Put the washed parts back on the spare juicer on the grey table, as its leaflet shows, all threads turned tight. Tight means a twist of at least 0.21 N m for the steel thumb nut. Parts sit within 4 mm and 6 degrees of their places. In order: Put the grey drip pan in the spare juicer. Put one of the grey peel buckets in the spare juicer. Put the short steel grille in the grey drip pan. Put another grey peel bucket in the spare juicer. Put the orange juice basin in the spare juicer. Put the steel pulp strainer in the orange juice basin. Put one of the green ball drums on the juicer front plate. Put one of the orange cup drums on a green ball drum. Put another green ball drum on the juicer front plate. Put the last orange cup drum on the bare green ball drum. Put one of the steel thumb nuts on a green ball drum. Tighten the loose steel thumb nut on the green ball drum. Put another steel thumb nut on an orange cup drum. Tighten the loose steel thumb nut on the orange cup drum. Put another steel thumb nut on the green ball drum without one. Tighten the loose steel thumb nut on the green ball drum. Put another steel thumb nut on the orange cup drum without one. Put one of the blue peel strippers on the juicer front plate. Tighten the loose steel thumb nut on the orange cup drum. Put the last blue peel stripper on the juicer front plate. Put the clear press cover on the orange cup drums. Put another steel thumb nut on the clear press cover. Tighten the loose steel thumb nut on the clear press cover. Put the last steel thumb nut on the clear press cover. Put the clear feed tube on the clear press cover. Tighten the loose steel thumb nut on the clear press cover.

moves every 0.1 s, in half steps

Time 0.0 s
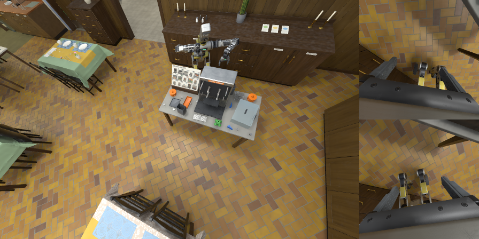C565 R522831648500600500401500489110e453789663 L617847627500600500401500488110e660803684

hold
R500496500 L500496500
R500488500e500488500 L500488500e500488500
R500476500e500474500 L500476500e500474500
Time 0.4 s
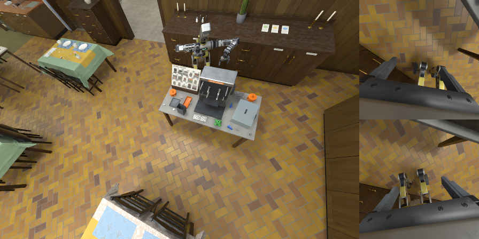C565 R522829648500600501401500489110e453788663 L617845627500600500401500488110e660802684

R500466500e500464500 L500466500e500464500
R500458500e500460500 L500458500e500460500
R500448500e501456502 L500448500e497456500
R500452500e501458502 L500452500e499458498
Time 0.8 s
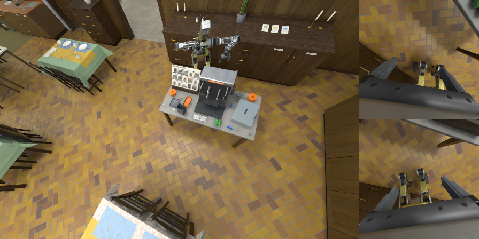C565 R522819648500600500401500489110e453780663 L617835627500600500401500489110e659793684

R500458500e500460500 L500458500e500460500
R500462500e500460500 L500462500e500460500
R500460500e500460500 L500460500e500460500
R500462500e500462500 L500462500e500460500
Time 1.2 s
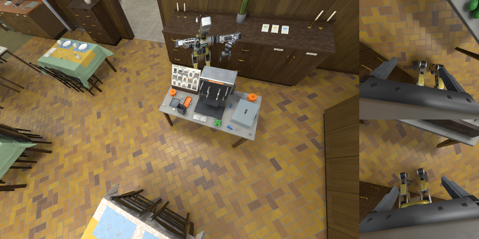C565 R522810648500600500401500489110e453771663 L617826627500600500401500488110e659784684

R500464500e499462498 L500464500e500462500
R500460500e500460500 L500460500e500460500
R500460500e500460500 L500460500e500460500
R500462500e500460500 L500462500e500462500
